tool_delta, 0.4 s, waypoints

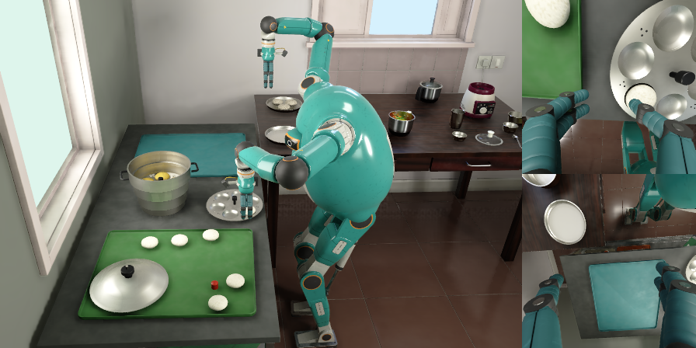R 41 715 2048, 0 100 0, 4 0 -100, 126, tips 0 -75 146, 12 74 147, -12 74 147. L -36 986 1427, 1 100 0, -7 0 100, 56, tips 0 37 145, 12 -36 146, -12 -36 146. Base. Camera 1046, 1 51 86, 100 -2 0

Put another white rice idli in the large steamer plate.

L519354494500500482501t500500500i500500500m500500500 B500500500
